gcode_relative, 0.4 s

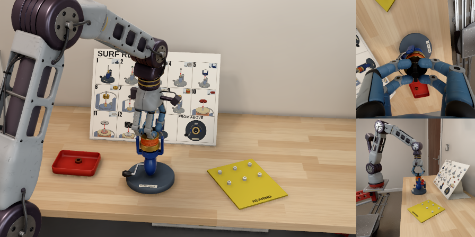R 765 -256 162, 0 1 -100, -96 28 0, 12, tips 18 -15 130, 18 13 130, -18 13 130, -18 -13 130. Camera -517 -414 952, 87 5 -50, 7 -100 1

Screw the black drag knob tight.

G91 G1 X0.6 Y-0.6 Z-0.3 A0.1 B0.3 C-0.5 S17.4
M100 (thumb) 0.0 -3.4 -0.1
M100 (index) 0.0 5.5 0.4
M100 (middle) 0.0 5.4 0.1
M100 (ring) 0.0 -5.5 0.1
